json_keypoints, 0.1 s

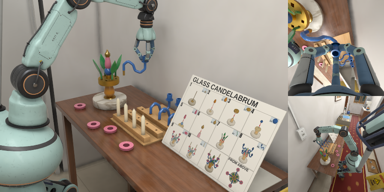R 516 -77 255, -3 3 -100, 49 -87 -4, 18, tips 0 -18 146, 14 8 146, -15 8 146. Base. Camera -538 -1146 669, 65 66 -38, 71 -70 -1
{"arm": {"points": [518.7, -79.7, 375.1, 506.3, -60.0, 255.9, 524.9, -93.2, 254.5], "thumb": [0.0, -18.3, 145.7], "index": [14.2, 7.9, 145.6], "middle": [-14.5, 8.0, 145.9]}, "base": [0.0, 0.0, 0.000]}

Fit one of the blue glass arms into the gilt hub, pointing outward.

{"arm": {"points": [503.2, -55.5, 376.0, 494.9, -40.7, 256.7, 504.4, -61.8, 255.7], "thumb": [0.0, -0.2, 136.3], "index": [-7.9, -4.6, 131.5], "middle": [8.1, -4.9, 131.2]}, "base": [-0.2, -0.1, 0.000]}
